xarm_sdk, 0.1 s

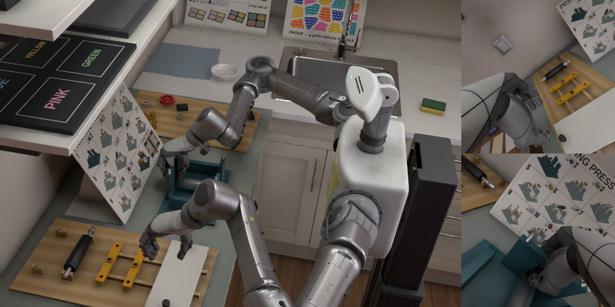R 610 -108 71, 0 -1 -100, 100 9 0, 16, tips 16 35 134, 25 67 135, 7 66 135, -11 65 131. L 498 339 212, 1 0 -100, -100 0 -1, 46, tips 13 -20 134, 25 -82 136, 6 -82 135, -11 -83 131. Base. Camera 222 1268 1235, 12 -79 -60, -98 -20 6
right.set_servo_cartesian([610.1, -108.2, 70.7, 179.8, 0.4, 95.2])
right.set_gripper_position(129)
right.move_thumb(16.0, 34.7, 133.9)
right.move_index(24.7, 67.0, 135.3)
right.move_middle(6.7, 66.1, 135.2)
right.move_ring(-10.6, 64.5, 131.3)
left.set_servo_cartesian([497.9, 339.3, 212.2, -179.7, 0.0, -90.0])
left.set_gripper_position(379)
left.move_thumb(13.5, -19.7, 134.4)
left.move_index(24.6, -82.3, 135.6)
left.move_middle(6.4, -82.1, 135.4)
left.move_ring(-11.4, -82.6, 131.5)
base.move(0.0, 0.0, 0.0)

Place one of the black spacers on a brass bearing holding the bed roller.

right.set_servo_cartesian([609.8, -108.7, 68.1, 179.9, 0.5, 95.2])
right.set_gripper_position(16)
right.move_thumb(16.0, 37.6, 132.9)
right.move_index(24.8, 65.5, 134.8)
right.move_middle(6.7, 65.6, 134.7)
right.move_ring(-10.6, 64.0, 130.9)
left.set_servo_cartesian([498.2, 339.2, 212.1, -179.7, 0.0, -90.0])
left.set_gripper_position(381)
left.move_thumb(13.4, -19.7, 134.5)
left.move_index(24.5, -82.3, 135.6)
left.move_middle(6.4, -81.8, 135.4)
left.move_ring(-11.5, -82.5, 131.4)
base.move(-0.1, 0.0, 0.0)
